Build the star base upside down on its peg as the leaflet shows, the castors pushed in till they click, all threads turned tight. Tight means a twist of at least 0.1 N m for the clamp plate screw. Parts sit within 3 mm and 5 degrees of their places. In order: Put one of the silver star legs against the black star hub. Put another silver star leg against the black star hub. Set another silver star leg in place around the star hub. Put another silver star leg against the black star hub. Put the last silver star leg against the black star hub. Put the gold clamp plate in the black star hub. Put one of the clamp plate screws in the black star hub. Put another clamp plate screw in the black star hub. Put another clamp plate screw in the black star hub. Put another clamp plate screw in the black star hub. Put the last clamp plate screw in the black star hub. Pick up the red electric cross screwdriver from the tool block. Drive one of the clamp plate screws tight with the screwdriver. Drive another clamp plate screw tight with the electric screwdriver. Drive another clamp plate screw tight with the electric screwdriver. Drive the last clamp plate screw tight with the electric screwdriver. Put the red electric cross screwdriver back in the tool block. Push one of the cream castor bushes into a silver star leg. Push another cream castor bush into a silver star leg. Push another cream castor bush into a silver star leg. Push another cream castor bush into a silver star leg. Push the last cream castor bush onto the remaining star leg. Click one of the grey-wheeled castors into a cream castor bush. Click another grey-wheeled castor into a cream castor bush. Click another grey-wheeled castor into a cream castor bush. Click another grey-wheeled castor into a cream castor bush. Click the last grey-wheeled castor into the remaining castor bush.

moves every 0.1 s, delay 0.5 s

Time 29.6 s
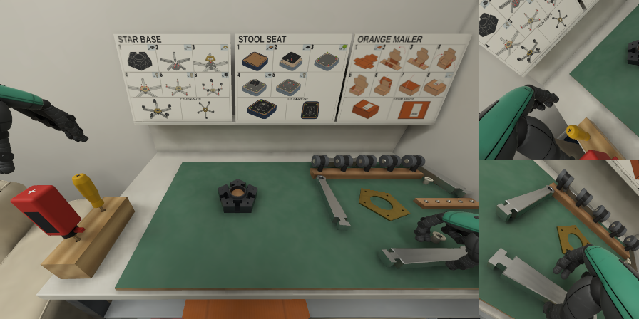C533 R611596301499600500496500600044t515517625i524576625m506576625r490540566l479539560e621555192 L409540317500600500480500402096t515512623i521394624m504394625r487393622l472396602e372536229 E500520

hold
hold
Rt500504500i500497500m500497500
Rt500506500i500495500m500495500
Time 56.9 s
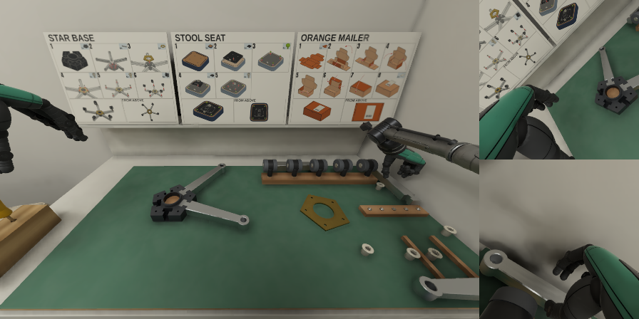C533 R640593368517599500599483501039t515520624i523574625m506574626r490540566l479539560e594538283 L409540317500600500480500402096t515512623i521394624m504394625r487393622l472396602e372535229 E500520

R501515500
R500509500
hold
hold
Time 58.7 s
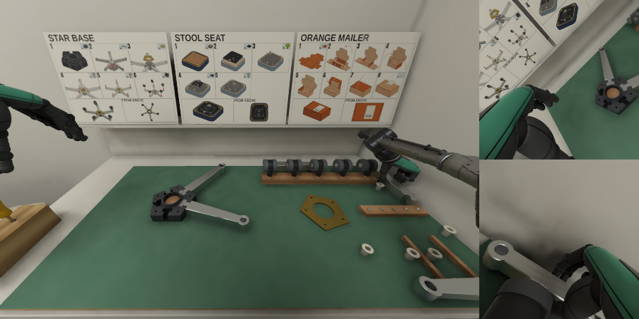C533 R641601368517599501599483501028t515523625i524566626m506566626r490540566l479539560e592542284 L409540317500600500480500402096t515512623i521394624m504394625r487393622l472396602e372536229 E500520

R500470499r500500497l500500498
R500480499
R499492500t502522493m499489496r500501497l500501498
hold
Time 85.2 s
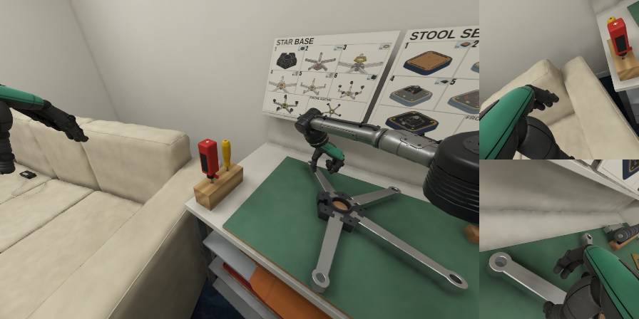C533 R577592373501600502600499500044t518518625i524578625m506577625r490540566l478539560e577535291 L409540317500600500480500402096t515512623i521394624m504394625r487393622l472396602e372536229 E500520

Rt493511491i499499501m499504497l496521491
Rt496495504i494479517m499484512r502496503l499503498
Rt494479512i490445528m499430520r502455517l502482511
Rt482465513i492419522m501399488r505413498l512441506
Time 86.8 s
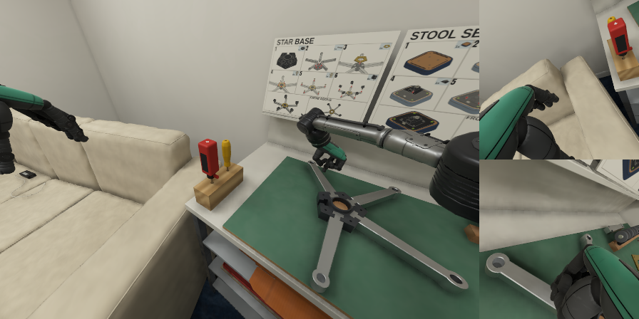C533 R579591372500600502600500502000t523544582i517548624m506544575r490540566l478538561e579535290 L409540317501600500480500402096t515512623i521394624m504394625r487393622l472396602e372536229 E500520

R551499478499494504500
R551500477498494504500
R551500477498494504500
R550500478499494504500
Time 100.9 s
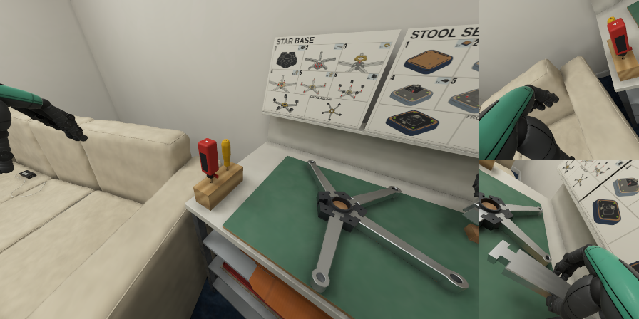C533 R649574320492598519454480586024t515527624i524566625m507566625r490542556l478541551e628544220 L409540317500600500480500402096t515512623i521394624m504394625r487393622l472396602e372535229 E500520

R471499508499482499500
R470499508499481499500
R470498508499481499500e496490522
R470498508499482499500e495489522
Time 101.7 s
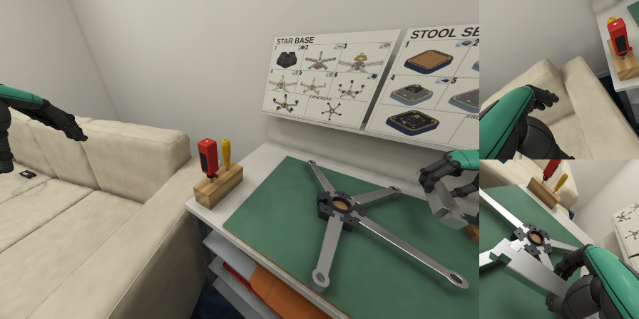C533 R623574327487599510414484548024t516527624i523567625m506566625r490543556l478541551e627538235 L409540317500600500480500402096t515512623i521394624m504394625r487393622l472396602e372535229 E500520

R470498508500482498500
R470498508500481499500
R470499508500481499500e485493525
R470499508500482499500e483491526
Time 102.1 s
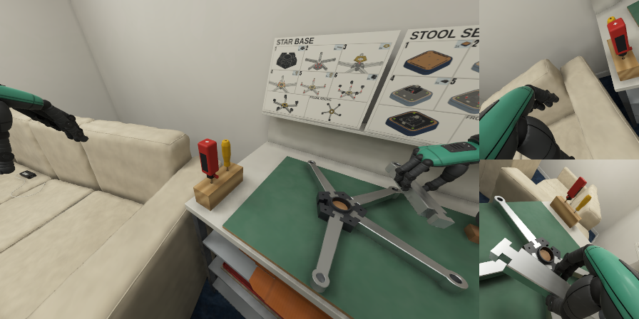C533 R610574331487599505403486522024t516527624i523567625m506566625r490543556l478541551e624534245 L409540317500600500480500402096t515512623i521394624m504394625r487393622l472396602e372536229 E500520

R470498508500482499500t501520494i499489497
R470498507501481499500
R470500507501481498500
R470499508501482498500
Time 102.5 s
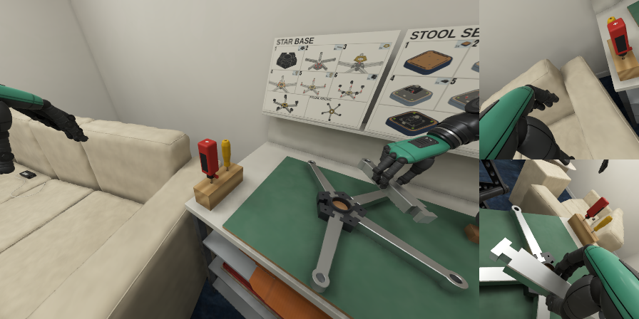C533 R597574334489599502401489495024t516527624i523567625m506566625r490543556l478541551e619531256 L409540317500600500480500402096t515512623i521394624m504394625r487393622l472396602e372536229 E500520

R470499508501482499500
R470499508501481499500
R470499507501481499500e472496522
R469498507501482499500
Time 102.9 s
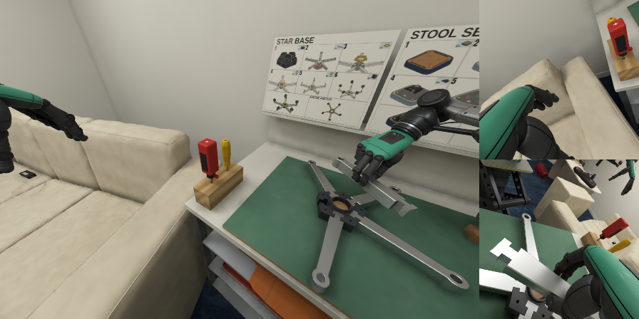C533 R584574337490600499406491467024t516527624i524567625m506566625r490543556l478541551e611529267 L409540317500600500480500402096t515512623i521394624m504394625r487393622l472396602e372535229 E500520

R470498508501482498500
R470499508501481498500
R470499507502481499500
R470500507502482499500e464499515
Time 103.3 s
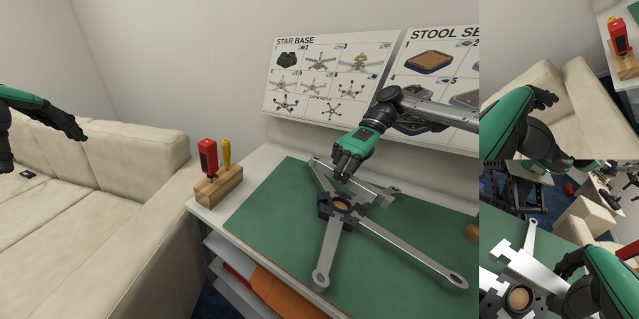C533 R572574341493600499419493442024t516527624i524567625m506566625r490543556l478541551e601528277 L409540317500600500480500402096t515512623i521394624m504394625r487393622l472396602e372535229 E500520

R471507507501482499500e458498514
R472515506501483499500e457500513
R479523505501488499500
R488528503501493499500
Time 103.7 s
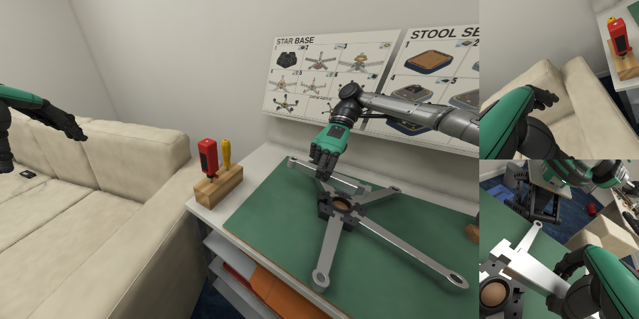C533 R559574344496600498438496422024t516527624i524567625m506566625r490543556l478541551e587528286 L409540317500600500480500402096t515512623i521394624m504394625r487393622l472396602e372535229 E500520

R496532501
R500528500
R501516499
R500504499
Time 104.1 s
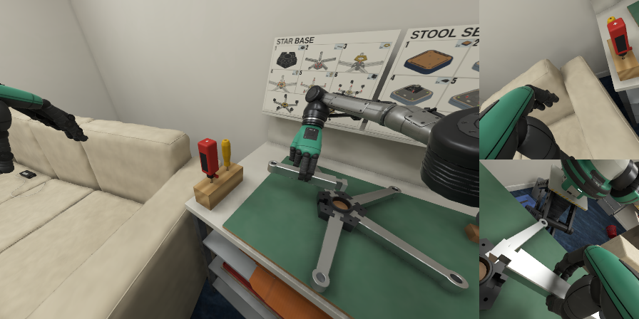C533 R546578347497600499461498408024t516527624i524567625m506566625r490543556l478541551e570528292 L409540317500600500480500402096t515512623i521394624m504394625r487393622l472396602e372536229 E500520

hold
hold
R500501500501498499500
R500504501501497499500
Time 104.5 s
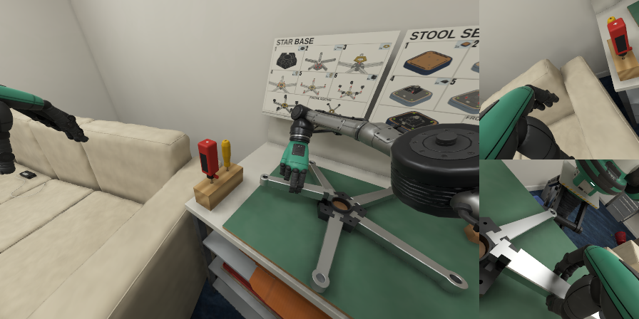C533 R543591348498600499467499406024t516527624i524567625m506566625r490543556l478541551e565535294 L409540317500600500480500402096t515512623i521394624m504394625r487393622l472396602e372536229 E500520

R499505501500498499500
R500506500
R500506500
R500506500
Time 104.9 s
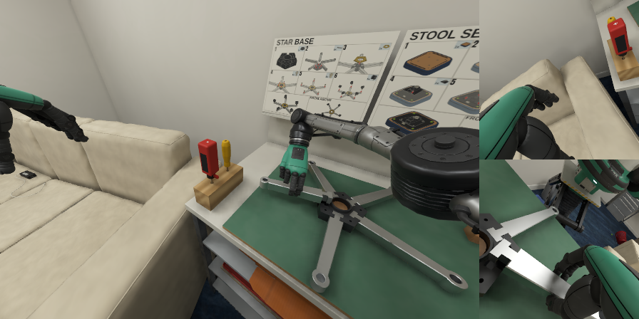C533 R543592348498600500467499406024t516527624i524567625m506566625r490543556l478541551e566536294 L409540317500600500480500402096t515512623i521394624m504394625r487393622l472396602e372536229 E500520

R500508499
R500510499
R500511499
R500510500
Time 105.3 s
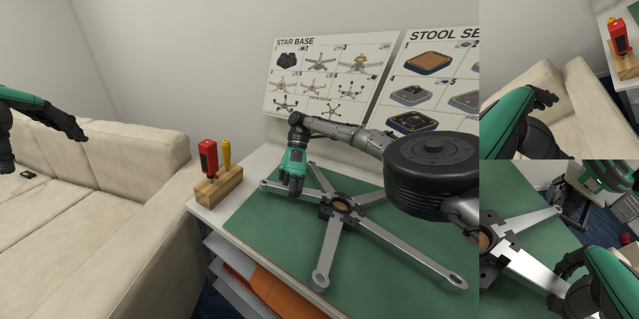C533 R543595348499600500470500405024t516527624i524567625m506566625r490543556l478541551e564537294 L409540317500600500480500402096t515512623i521394624m504394625r487393622l472396602e372536229 E500520

R500506500
hold
hold
R500500500t500510498i499495499m500495499
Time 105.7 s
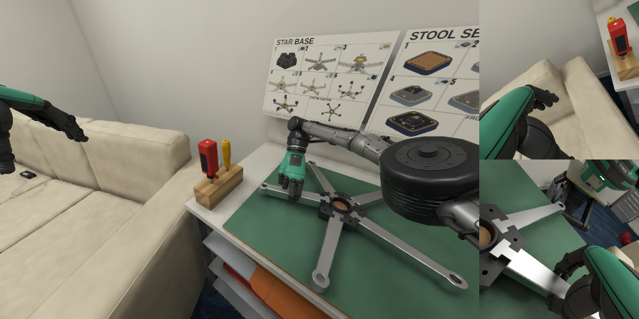C533 R543599348499600500470500405024t516527624i524567625m506566625r490543556l478541551e564539294 L409540317500600500480500402096t515512623i521394624m504394625r487393622l472396602e372536229 E500520

Rt500501500i500500501m500499500
Rt500499500i500501500m500501500
Rt500499500i500501500m500502500
Rt500498499i500502499m500502499
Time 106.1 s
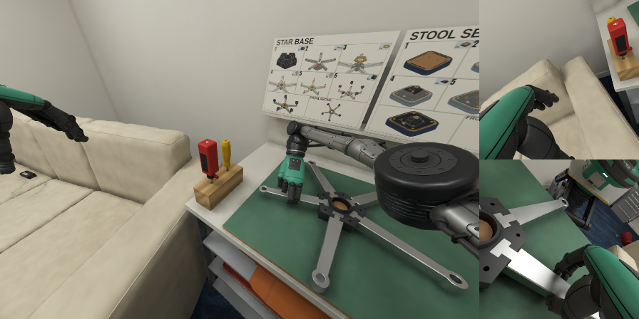C533 R543602348499600500470500405024t516527624i524567625m506566625r490543556l478541551e563541294 L409540317500600500480500402096t515512623i521394624m504394625r487393622l472396602e372536229 E500520

Rt500498500i500503500m500503500
Rt500492500i500508500m500508500r500498503l500500502
Ri500507500r501497504l500499503
Rt499495500r500498506l501498506
Ri500501500l501499503
hold
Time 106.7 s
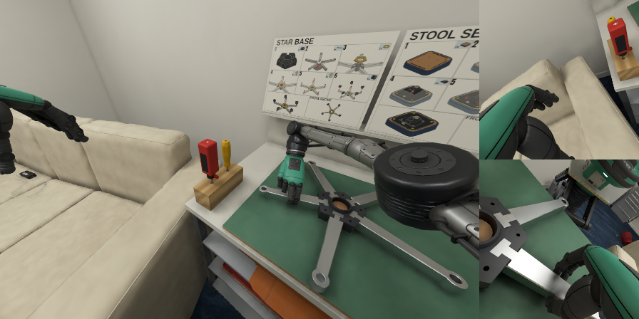C533 R543602348499600500470500405029t516525624i524569626m507568625r490543556l478541551e563541294 L409540317500600500480500402096t515512623i521394624m504394625r487393622l472396602e372536229 E500520

Rr500500502l500500502
R500495499r500500502
R500487500
R500480500r500500502l500500502
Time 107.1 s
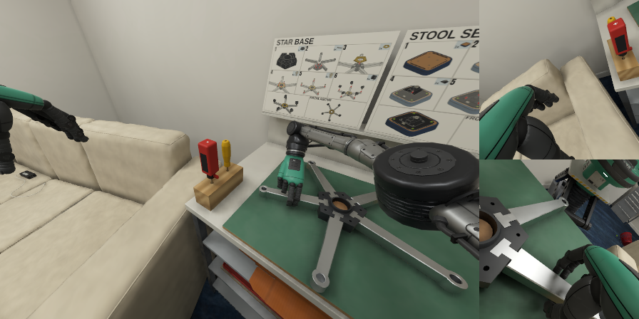C533 R543602348499600500470500405043t516518624i524576625m507576625r490540560l478540554e563541294 L409540317500600500480500402096t515512623i521394624m504394625r487393622l472396602e372536229 E500520

R500476499r500500502
R500480499
R500490500l501500501
hold
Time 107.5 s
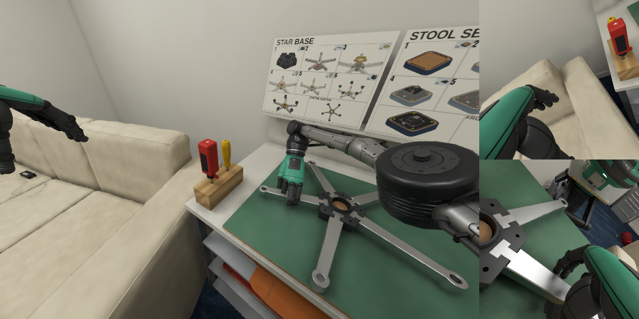C533 R543601348499600500470500405044t515517624i524576626m507576625r490540564l478540557e563541294 L409540317500600500480500402096t515512623i521394624m504394625r487393622l472396602e372536229 E500520

hold
R500499500
Rt500497501i499505501m499496498
Rt500488502i497514502m498480487
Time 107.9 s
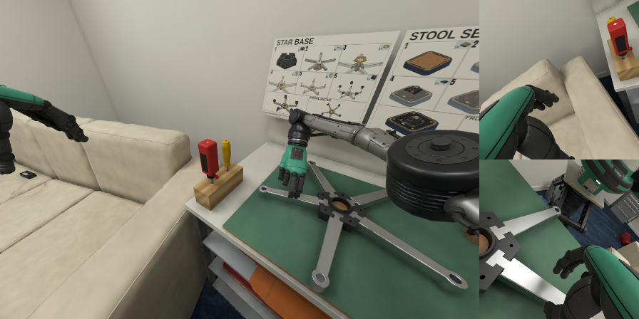C533 R543592348499600500470500405044t515517624i524576626m507576625r490540566l478539559e565536294 L409540317500600500480500402096t515512623i521394624m504394625r487393622l472396602e372536229 E500520

Rt500478501i495523500m499472471
Rt501475498i493523497m500473458
Rt500482497i494515496m502486464
Rm501495482
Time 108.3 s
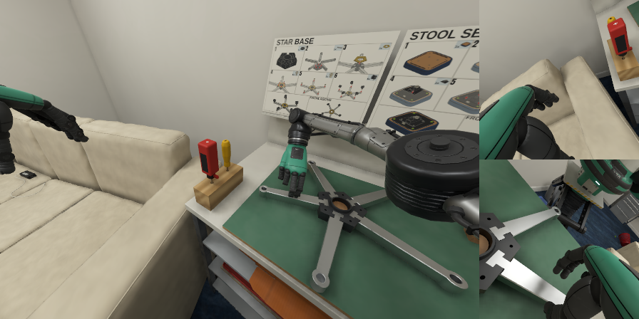C533 R543592348499600500470500405044t515517624i524576626m507576625r490540566l479539560e564536294 L409540317500600500480500402096t515512623i521394624m504394625r487393622l472396602e372536229 E500520

Rt500496499m500498493
Rm500500496
Rt500503501i500499501
R505500496500504500500t500510502i500488502
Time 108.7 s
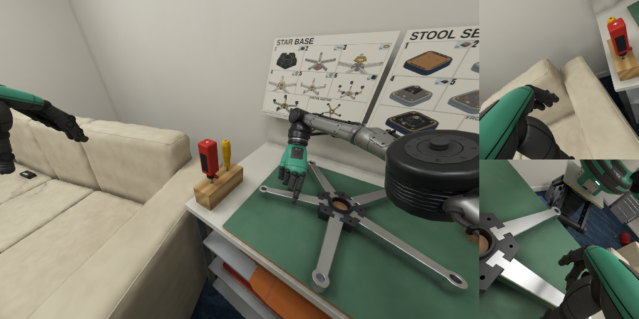C533 R543592348499600500470500405064t515494625i518601625m506545589r490540566l479539560e564536294 L409540317500600500480500402096t515512623i521394624m504394625r487393622l472396602e372536229 E500520

R513501490500509500500t500511501i500482497
R521500484500514500500t500511500
R524500480500517500500t500509497i500490489
R525500479500519500500t500509492i501490485
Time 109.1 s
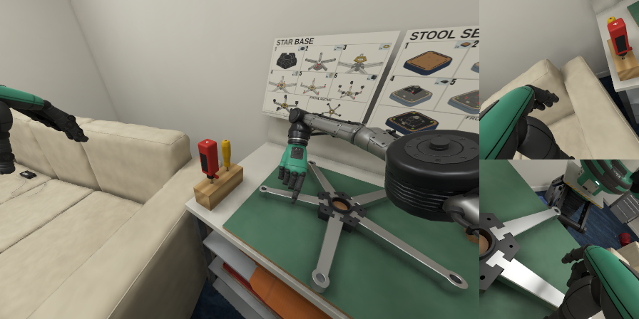C533 R543592348499600500470500405071t515488623i515605624m506543575r490540566l479539560e564536294 L409540317500600500480500402096t515512623i521394624m504394625r487393622l472396602e372536229 E500520

R526500479500519501500t501512485i501489488e546492475
R526500479500519501500t500511485i500496493e542493473
R525501479499519501500t501510489i500497498e538496471
R526501479499519500500t499502498i500497499
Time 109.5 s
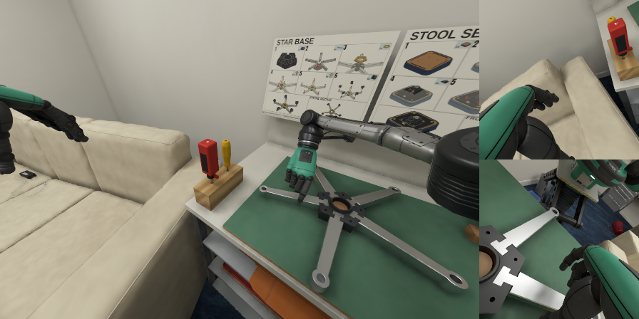C533 R549592344500600500455500411050t515501624i515587621m506543574r490540566l479539560e577534291 L409540317501600500480500402096t515512623i521394624m504394625r487393622l472396602e372536229 E500520

R526501480500519500500t500504500i501493498m500500497r500500498l500500498
R526501480500519500500t500502499i500499500m500501500r501500500l500499500
R526501480500518500500t500505497i500498500m500500499r500500499e529509463
R526500479499518500500t501508497i501496499m500500498r500500498l500500498
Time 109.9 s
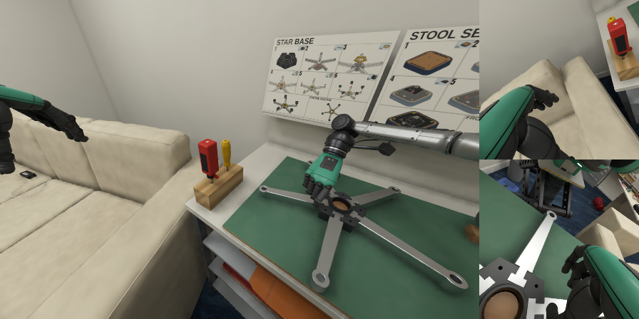C533 R560593335500600501432500427030t516515609i516577608m506543574r490540566l479539560e598530280 L409540317501600500480500402096t515512623i521394624m504394625r487393622l472396602e372536229 E500520

R526500479499519500500t500499500i499502501m500500501r500500501l500500501
R526501480500519500500i499503501l500500501
R525501480500519500500r500500502
R525501479500519500500t500498500m500500501
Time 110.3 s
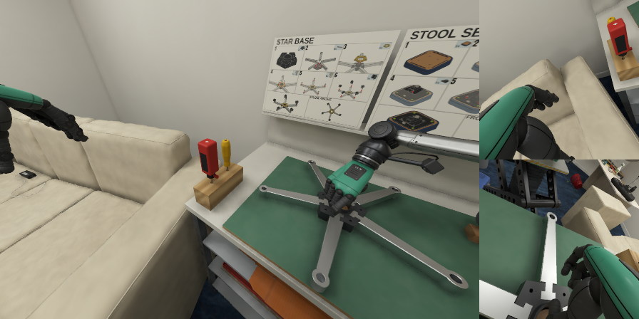C533 R571593326500600501414500449024t516519607i517572607m506544573r490540565l479539559e612530266 L409540317500600500480500402096t515512623i521394624m504394625r487393622l472396602e372536229 E500520

R526501479500518500500
R526501480500518500500
R525501480499519500500
R525501480499519500500
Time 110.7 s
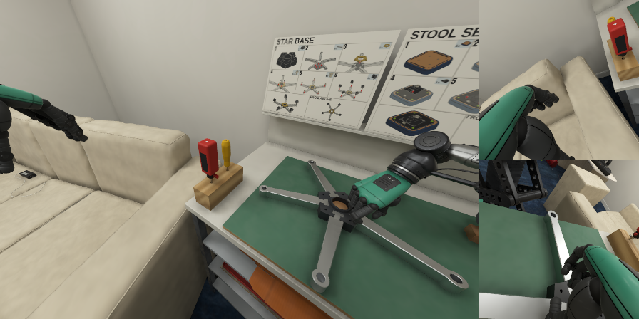C533 R583594317500600500403500475023t516520607i516574608m506544574r490540566l478539560e623535249 L409540317501600500480500402096t515512623i521394624m504394625r487393622l472396602e372536229 E500520

R526501480500518500500
R526500480500518500500e497517464
R525501479499519500500e494519463
R525501479500519500500
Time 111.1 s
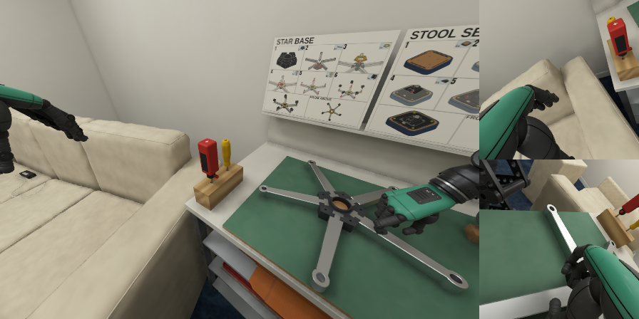C533 R594594308500600501400500503025t516519606i516574608m506544574r490540566l478539560e628541231 L409540317500600500480500402096t515512623i521394624m504394625r487393622l472396602e372536229 E500520

R525501480500518500500
R525502479499518499500
R526501480499519499500
R526501480500519500500
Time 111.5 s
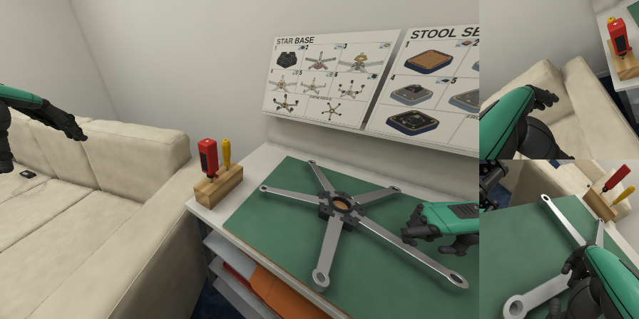C533 R605594300500600500405500531025t516519606i516574608m506544574r490540566l478539560e628547214 L409540317500600500480500402096t515512623i521394624m504394625r487393622l472396602e372535229 E500520

R525501480500519500500
R525501479500518500500
R526501480499518499500e487507478
R526501480499519499500e487508481
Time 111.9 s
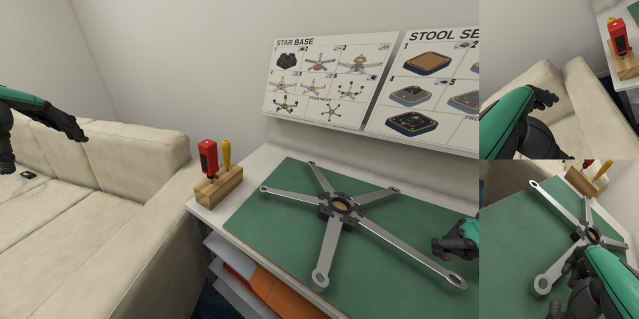C533 R616596291500600500418500557025t516519606i516574608m506544574r490540566l478539560e624554200 L409540317500600500480500402096t515512623i521394624m504394625r487393622l472396602e372536229 E500520

R525501480500519500500
R525500480500518500500
R525501479500518500500
R526501479500519499500
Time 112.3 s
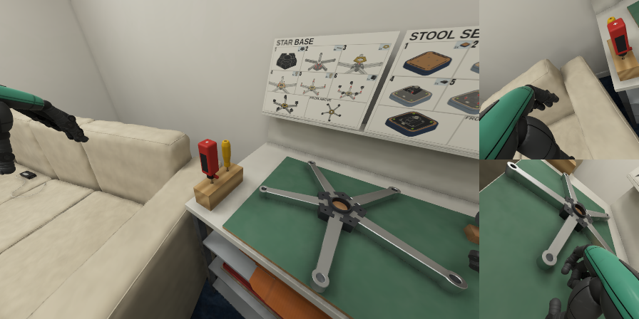C533 R627596282499600500437499577025t516519606i516574608m506544574r490540566l478539560e619557189 L409540317500600500480500402096t515512623i521394624m504394625r487393622l472396602e372536229 E500520

R526501480500519499500
R526501480499519500500
R525501480499519500500e491502491
R525501480500519499500
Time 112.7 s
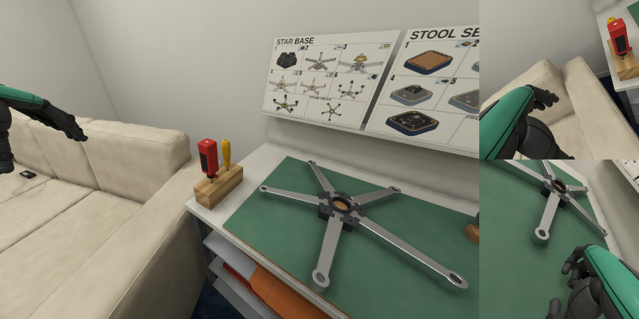C533 R639596274499600500461500592025t516519606i516574608m506544574r490540566l478539560e613559180 L409540317500600500480500402096t515512623i521394624m504394625r487393622l472396602e372536229 E500520

R525501480500518499500
R526502479500518500500
R526503480500519500500
R522508482500516499500
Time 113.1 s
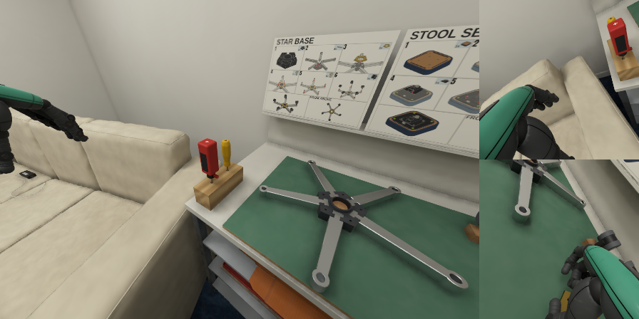C533 R650597265499600500489500599025t516519606i516574608m506544574r490540566l478539560e608559174 L409540317500600500480500402096t515512623i521394624m504394625r487393622l472396602e372536229 E500520

R516515487500512499500
R510514492500507500500
R503507497500503500500
hold
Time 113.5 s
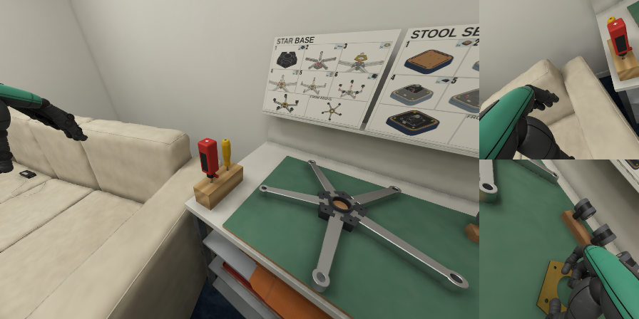C533 R661598256499600500517500599025t516519606i516574608m506544574r490540566l478539560e605559170 L409540317500600500480500402096t515512623i521394624m504394625r487393622l472396602e372535229 E500520

R500499500
R500499500
R500504500
R501510501
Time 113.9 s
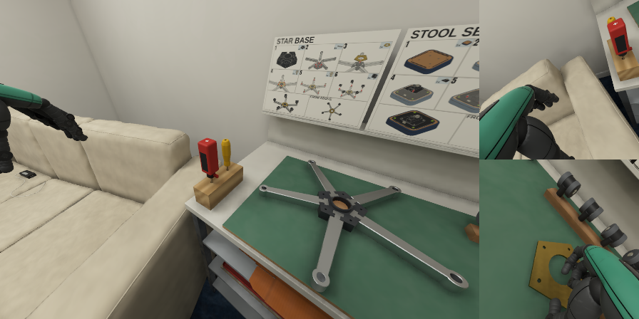C533 R667603251499600501532500595025t516519606i516574608m506544574r490540566l478539560e603559169 L409540317500600500480500402096t515512623i521394624m504394625r487393622l472396602e372535229 E500520

R501512501
R501511500e499507502
R501510499
R500509500
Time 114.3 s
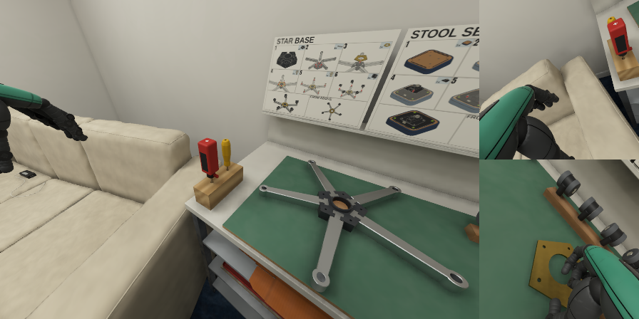C533 R667603251500600500532500595025t516519606i516574608m506544574r490540566l478539560e602559168 L409540317500600500480500402096t515512623i521394624m504394625r487393622l472396602e372535229 E500520

R499506500
R499504500499500500500i500501501
hold
hold
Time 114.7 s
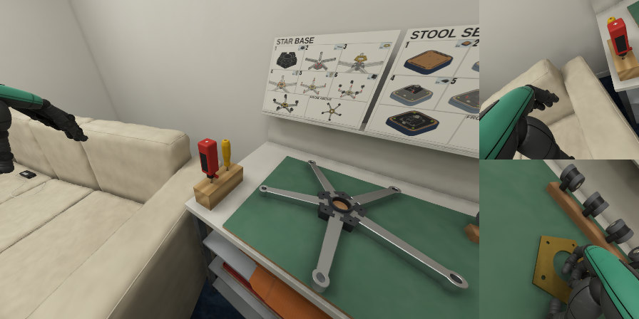C533 R668608251500600501532500595025t516519606i516574608m506544574r490540566l478539560e602561169 L409540317500600500480500402096t515512623i521394624m504394625r487393622l472396602e372536229 E500520

R499503499
R499502499i500501502
Rt501500501
Ri500501502
